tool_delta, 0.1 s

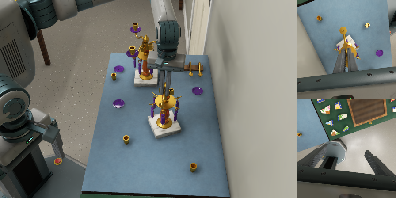R -258 641 383, 0 100 0, -50 0 -87, 128. L 64 808 845, 0 100 -3, -98 0 19, 8. Base. Camera 1821, 0 71 71, 100 0 0

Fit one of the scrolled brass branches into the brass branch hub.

R500500500 L499500512500500500493 B500500500
